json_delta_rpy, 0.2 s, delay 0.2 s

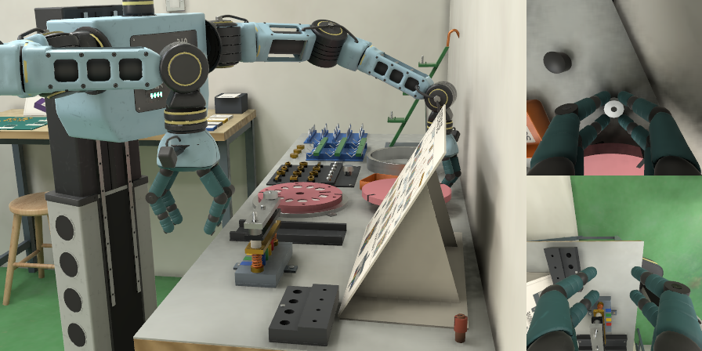R 404 -299 991, 0 0 -100, -94 -35 0, 45, tips 19 -31 131, 19 30 131, -19 30 131, -19 -30 131. L 485 539 838, 0 0 -100, 99 -17 0, 9, tips 19 12 131, 19 -13 131, -19 -14 131, -19 14 131. Base. Camera 1009 -1029 1302, -53 81 -25, 84 54 -4

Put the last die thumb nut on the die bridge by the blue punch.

{"left": {"grip": 0.00, "thumb": {"thumb_x": 0.0, "thumb_y": -2.9, "thumb_z": 0.0}, "index": {"index_x": 0.0, "index_y": 2.7, "index_z": 0.0}, "middle": {"middle_x": 0.0, "middle_y": 2.8, "middle_z": 0.0}, "ring": {"ring_x": 0.0, "ring_y": -2.7, "ring_z": 0.0}}}
